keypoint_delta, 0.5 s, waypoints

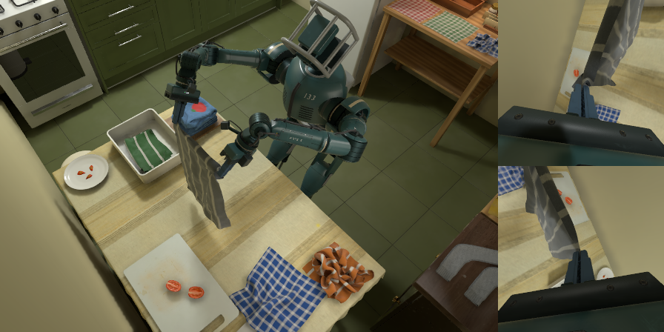R -249 962 875, -28 76 -59, -76 -55 -35, 3. L -78 965 656, -55 80 -24, 56 57 61, 3. Base. Camera 2180, 1 82 58, 100 -1 0

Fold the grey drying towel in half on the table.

R500500500503502502496497499 L500500500503502503498497497 B500500500
